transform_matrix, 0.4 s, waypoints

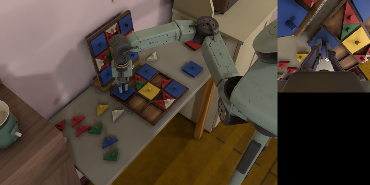R 704 92 61, 0 0 -100, -72 -69 0, 10. Base. Camera 56 736 1133, 41 -48 -77, -77 -64 -1
matrix: 0.692 -0.722 0.005 0.704 -0.722 -0.692 -0.004 0.092 0.006 -0.001 -1.000 0.061; gripper: 0.010
base: 0.000 0.000 0.000

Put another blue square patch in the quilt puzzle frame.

matrix: 0.690 -0.724 0.006 0.704 -0.724 -0.690 -0.002 0.091 0.006 -0.003 -1.000 0.057; gripper: 0.000
